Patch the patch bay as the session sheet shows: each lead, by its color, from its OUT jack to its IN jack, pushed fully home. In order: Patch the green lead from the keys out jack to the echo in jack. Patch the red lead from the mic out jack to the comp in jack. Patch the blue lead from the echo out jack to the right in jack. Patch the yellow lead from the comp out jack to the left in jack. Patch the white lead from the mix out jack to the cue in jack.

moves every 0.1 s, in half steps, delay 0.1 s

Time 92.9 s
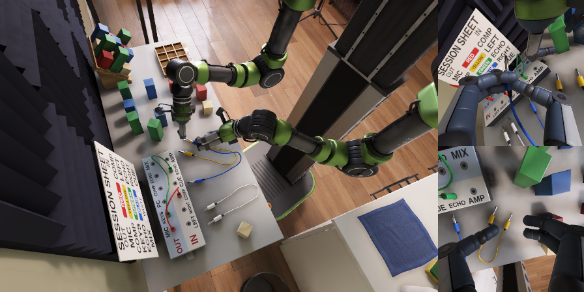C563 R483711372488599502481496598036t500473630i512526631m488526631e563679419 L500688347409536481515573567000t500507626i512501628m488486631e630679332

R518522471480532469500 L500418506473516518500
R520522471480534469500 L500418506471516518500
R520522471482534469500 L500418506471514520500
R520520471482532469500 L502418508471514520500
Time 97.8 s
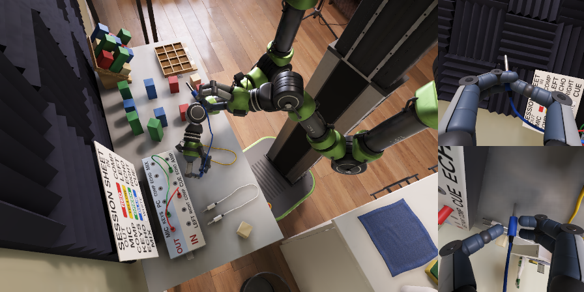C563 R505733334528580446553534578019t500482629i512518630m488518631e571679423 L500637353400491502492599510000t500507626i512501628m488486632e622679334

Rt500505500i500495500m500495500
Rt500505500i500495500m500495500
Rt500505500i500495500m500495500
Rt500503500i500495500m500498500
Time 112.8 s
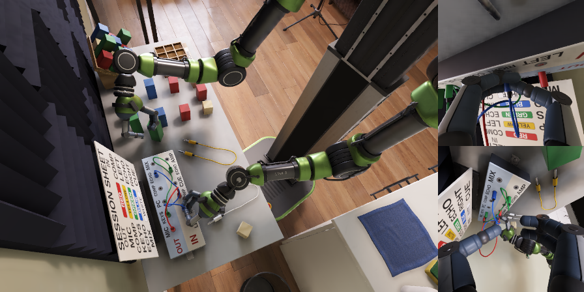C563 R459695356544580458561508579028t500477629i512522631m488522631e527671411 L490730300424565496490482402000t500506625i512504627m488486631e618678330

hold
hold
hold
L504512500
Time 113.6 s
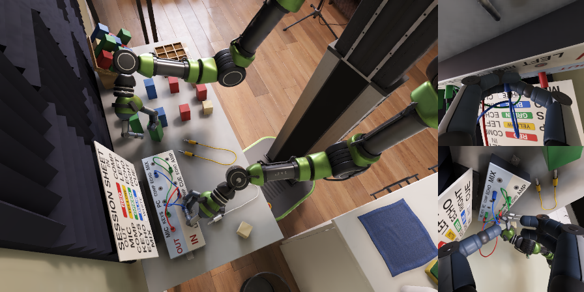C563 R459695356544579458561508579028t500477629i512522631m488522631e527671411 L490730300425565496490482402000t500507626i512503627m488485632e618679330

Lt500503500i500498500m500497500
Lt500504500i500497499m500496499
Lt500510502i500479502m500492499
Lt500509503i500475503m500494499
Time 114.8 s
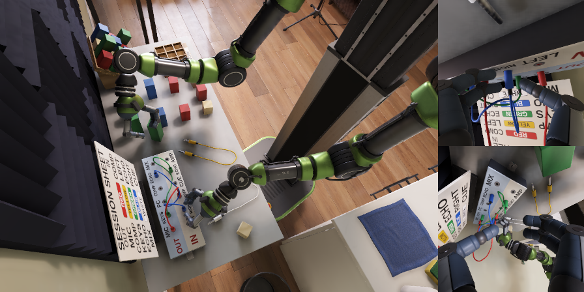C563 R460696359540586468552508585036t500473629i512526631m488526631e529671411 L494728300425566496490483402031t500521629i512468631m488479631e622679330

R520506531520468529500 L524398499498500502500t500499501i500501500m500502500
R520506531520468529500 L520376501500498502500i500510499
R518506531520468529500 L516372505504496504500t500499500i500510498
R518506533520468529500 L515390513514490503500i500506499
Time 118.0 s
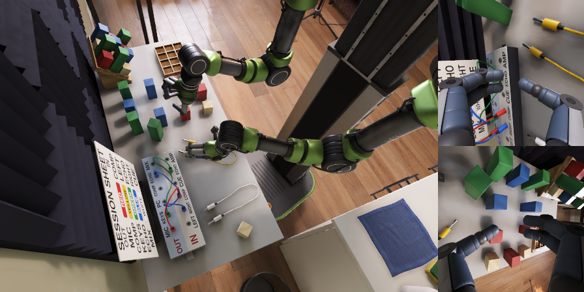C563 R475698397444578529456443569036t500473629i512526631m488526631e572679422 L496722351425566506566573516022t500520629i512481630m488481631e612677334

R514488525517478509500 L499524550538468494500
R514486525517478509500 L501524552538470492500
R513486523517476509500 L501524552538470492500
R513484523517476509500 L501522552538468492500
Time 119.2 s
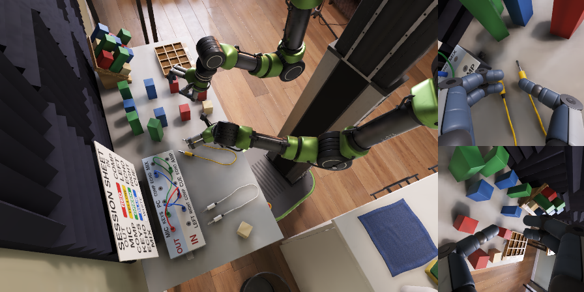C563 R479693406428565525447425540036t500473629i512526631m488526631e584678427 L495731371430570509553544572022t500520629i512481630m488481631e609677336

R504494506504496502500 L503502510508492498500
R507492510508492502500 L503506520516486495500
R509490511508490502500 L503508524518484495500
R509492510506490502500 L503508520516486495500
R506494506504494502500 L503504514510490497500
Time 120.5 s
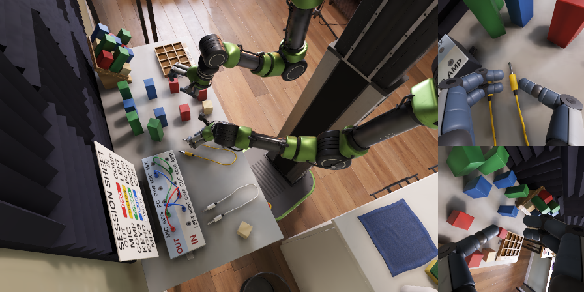C563 R479691408426563524446423533036t500473629i512526631m488526631e586677427 L495737375430571509546535582022t500520629i512481630m488481631e609676337

L502526500500498502500
L502516500
L502510500t500496500i500504500m500504500
L502508500t500495500i500505500m500505500
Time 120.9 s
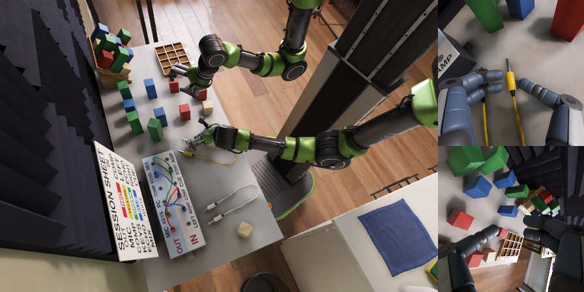C563 R479691408426563524446423533036t500473629i512526631m488526631e586677427 L495741374429570508545535582022t500520629i512481630m488481631e608676337

L502506500t500495500i500505500m500505500
L502506500t500495500i500505500m500505500
L502506500t500495500i500505500m500505500
L502506500t500495500i500505500m500505500
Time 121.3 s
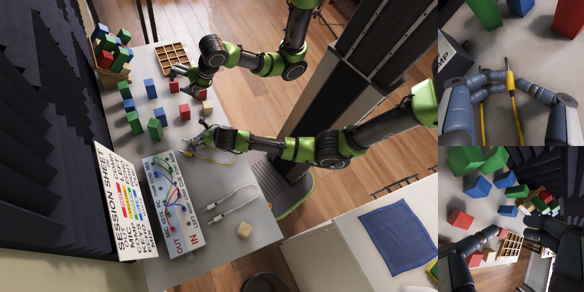C563 R479691408426563524446423533036t500473629i512526631m488526631e585677427 L495742375429570508545535582009t500513629i512487631m488487631e608676337

Lt500501500i500505500m500500499
Li500505500
Li500505500
Lt500496498i500501499m500504498
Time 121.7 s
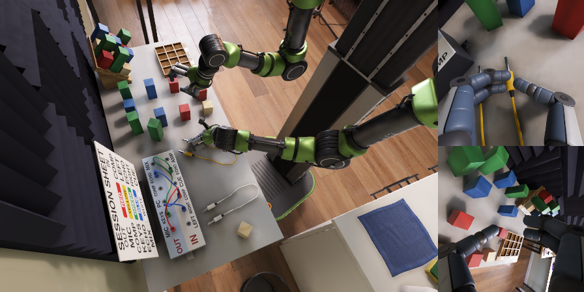C563 R480691408426563524446423533036t500473629i512526631m488526631e585677427 L494742375429570508545535582005t500512629i512493630m488487631e608676337

L504504500t500492496i500501498m500507497
Lt500489494i500503497m500509496
Lt500491495m500510496
Lt500493497i500502499m500509496
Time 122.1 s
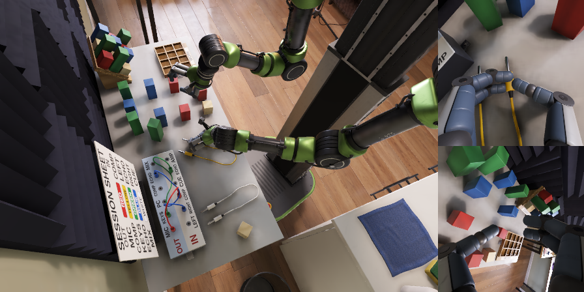C563 R479691408426563524446423533036t500473629i512526631m488526631e585677427 L494742375429570508545535582000t500508627i512496628m488487631e608676337

Lt500495498i500502499m500510496
R500500500502498500500 L502498500t500490494i500506497m500515492
R498502500504494500500 L502490500t500484488i500510494m500520488
R494504498508490500500 L502480502502502500500i500510493m500521487
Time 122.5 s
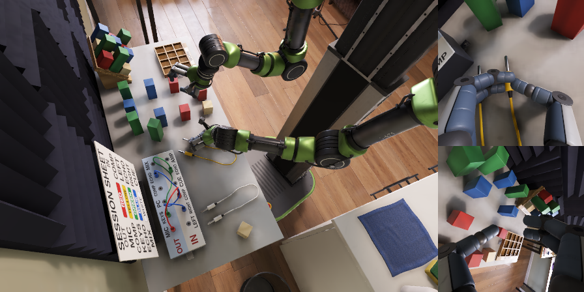C563 R479691408426563524445423532036t500473629i512526631m488526631e585677427 L495742375429570508545535582000t500507626i512499627m488486631e608676337

R490506497510484499500 L502468504t500485490i500508495
R488508497512482499500 L502464504t500489494i500504498m500519489
R488508497514480499500 L502460502t500492496i500501499m500517491
R488510497516478499500 L502456496500500502500t500496499i500499501m500514493
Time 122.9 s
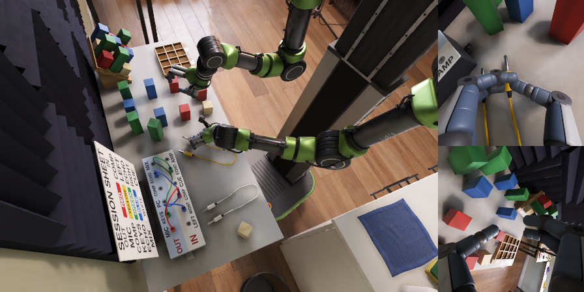C563 R477692407424562521443421523036t500473629i512526631m488526631e584677427 L495738375430570509545534582000t500506626i512501626m488486631e609676337

R486512495518472499500 L497446488502498504500t500495498m500514492
R484514493522466497500 L493438476502498506500
R485516491526462496500 L486428465504498508500
R489518489528462496500 L481424457507498510500
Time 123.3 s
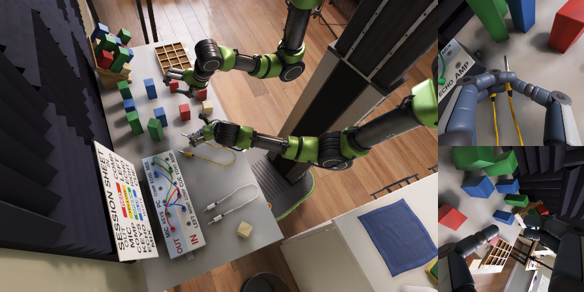C563 R474695406422561515439421504036t500473629i512526631m488526631e583678426 L494729373428569510544535583000t500507628i512499627m488486632e611677336

R493520486528462494500 L477418451507498512500
R499520484530462494500 L473416452507496514500
R503520482530460492500 L469414450507496514500
R509522477530460492500 L467414452507496514500
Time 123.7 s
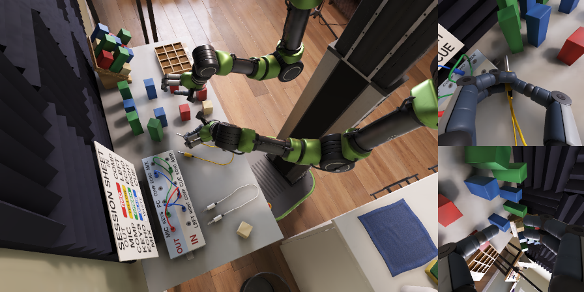C563 R473698404421561507439424478036t500473629i512526631m488526631e582678426 L489716365424564511541534585000t500507628i512499627m488486632e610677334

R511522475530462492500 L465412452507496516500
R514522473530462492500 L463412454507496516500t500495498i500501499m500515491
R516522471530462492500 L463410456507496516500
R520522469530462492500 L465410458507496516500
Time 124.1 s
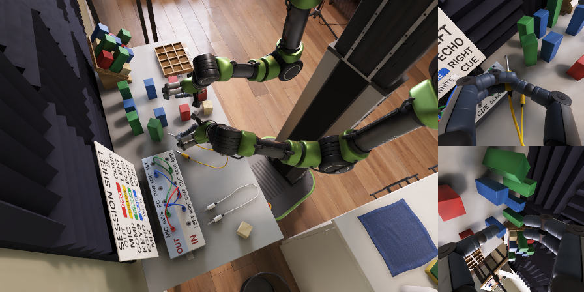C563 R474702400423564501443433452036t500473629i512526631m488526631e581678428 L483701357419557512536533587000t500507628i512499627m488486632e607676332

R522522469530462494500 L466410460507496516500
R524522467530462494500 L468410464507496518500
R526522466530462494500 L470412466507494518500
R528522466530462494500 L472414472505494518500
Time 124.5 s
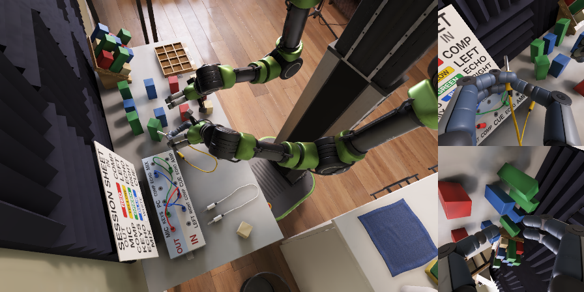C563 R478706394427568496454445430036t500473629i512526631m488526631e581678430 L477686351414549512531533589000t500508628i512499627m488486632e603675330

R532522466530462494500 L474412475505494518500
R534524464532462494500 L479414483505494518500
R534524462532462494500 L486414493505494518500
R536526460532462496500 L490416501505494518500
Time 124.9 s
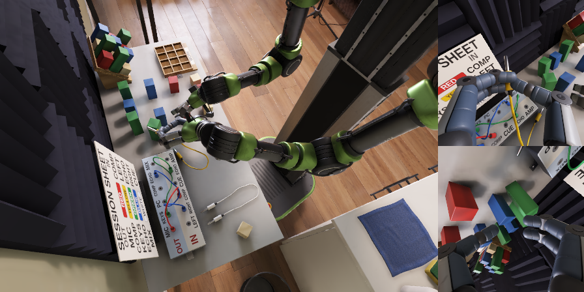C563 R482710388430571492470461413036t500473629i512526631m488526631e580677433 L472672347409540511525533591000t500508628i512499627m488486632e599674330

R538526458532462496500 L494418508505494518500t500495498m500515490
R540524458530462498500 L499422516505494520500
R542524457530462498500 L505422522505494520500
R544524457530462498500 L510424527505494520500
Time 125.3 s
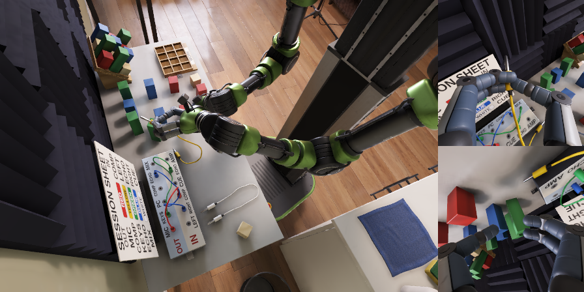C563 R488715381434574491489478403036t500473629i512526631m488526631e578677435 L471658348405530508518532593000t500508628i512499627m488486632e599673330

R548524457530462498500 L512426529505494520500
R546522459530464498500 L514432533505494520500
R542520463526466500500 L516440531505494518500
R538518468522470501500 L516448531505494516500
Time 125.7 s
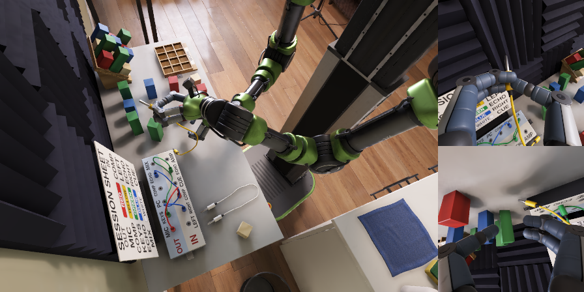C563 R496719374437577490510496401036t500473629i512526631m488526631e575677437 L472646353402519506512531594000t500508628i512499627m488486632e600674332

R536516470520472501500 L516454529503496514500
R534514470520474501500 L518458529503496514500m500516489
R532512470520474501500 L518462529503496514500
R530512470520476501500 L518464529503496512500
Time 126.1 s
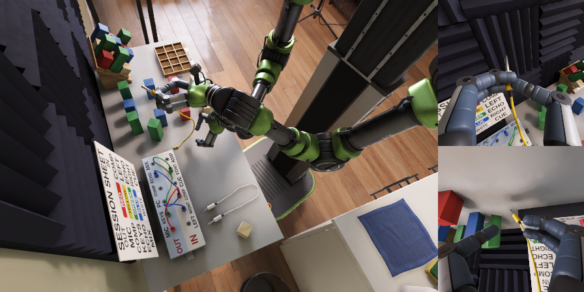C563 R501722369438578490526508404036t500473629i512526631m488526631e573678437 L475639358401511503506530595000t500508628i512499627m488487632e601674334

R529510474518478501500 L518468527505496512500
R523508479514482501500 L517474521503498510500
R519506485510486501500 L513480517502498508500
R513504489506490500500 L511486511t500496499m500516488
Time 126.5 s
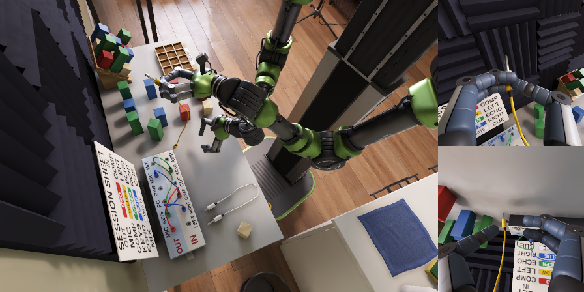C563 R505724364439578490537517409036t500473629i512526631m488526631e571678436 L477633362400505501503528596000t500508628i512499627m488487632e603675335

R508502494504494500500
hold
hold
hold
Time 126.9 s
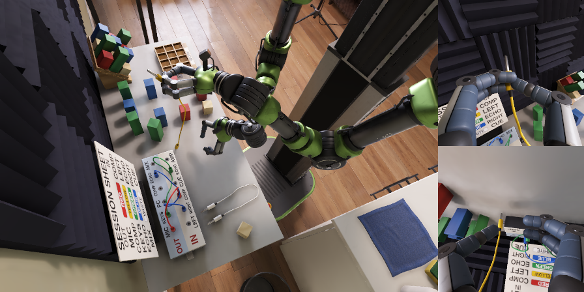C563 R506724363439579490541520411036t500473629i512526631m488526631e570678436 L478632363400504501502528596000t500508629i512499627m488487632e603675336

hold
hold
hold
R486506503500496506500
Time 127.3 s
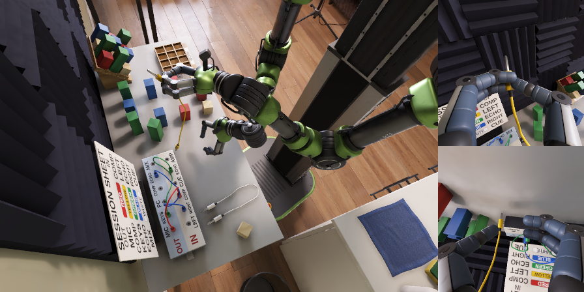C563 R506724363439579490541520411036t500473629i512526631m488526631e570678436 L478632363400504501502528596000t500508629i512499627m488487632e603675336

R466514504503490512500
R442522507505482520500
R422528511506478526500
R412532509506476528500
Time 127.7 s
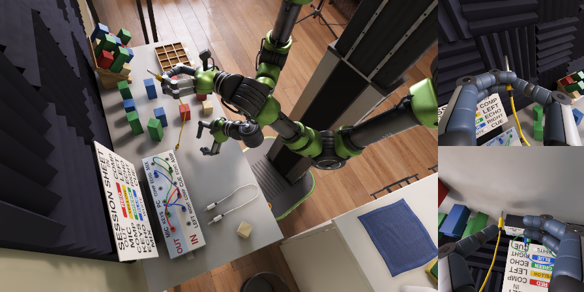C563 R500727364435575487545524414036t500473629i512526631m488526631e572678437 L478632363400504501502528596000t500508629i512499627m488487632e603675336

R410532505506478526500t500503500i500497500m500497500
R422526501503484518500t500505498i500496499m500496499
R436520496t500503500i500497500m500497500
R456512495500496506500t500506497i500495498m500495498
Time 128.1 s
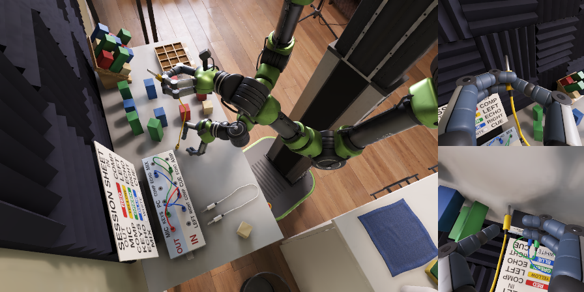C563 R485732365428566481550532420030t500476629i512524630m488523630e574678434 L478632363400504501502528596000t500508629i512499627m488487632e603675336

R470506494t500499501i500499500m500500501
Ri500501500m500501500
R494500498i500502501m500502501
hold
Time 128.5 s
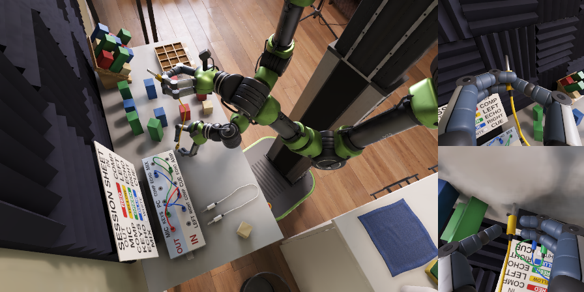C563 R480733364427565481551533421029t500476629i512522630m488522630e573678432 L478632363400504501502528596000t500509629i512499627m488487632e603675336

Rt500504500i500496500m500496500
Rt500505500i500495500m500495500
Rt500505500i500495500m500495500
Rt500505500i500495500m500495500
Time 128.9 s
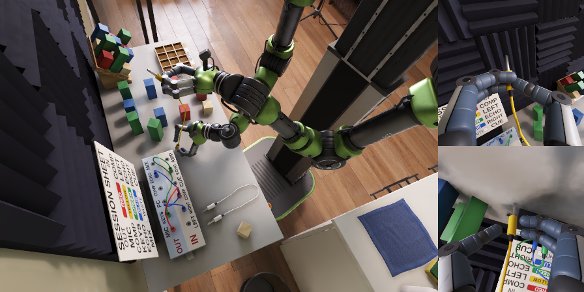C563 R480733364427565481551533421023t500480629i512519630m488519631e573679431 L478632363400504501502528596000t500509629i512499627m488487631e603675336

Rt500505500i500495500m500495500
Rt500505500i500495500m500495500
Rt500505500i500495500m500495500
Rt500505500i500495500m500495500
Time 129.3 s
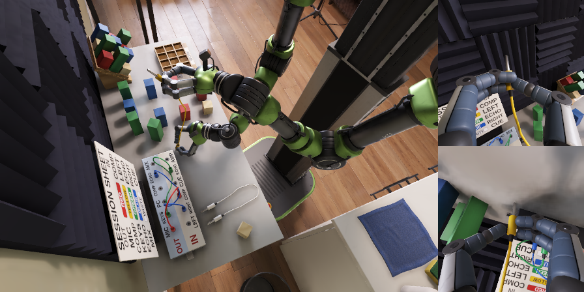C563 R480733364427565481551533420011t500485629i512514630m488514631e573679431 L478632363400504501502528596000t500509629i512499627m488487631e603675336

Rt500500501i500495500m500498500
Rt500499500i500495500m500500499
Rt500505496i500498498m500495497
Rt500515490i500493495m500489494
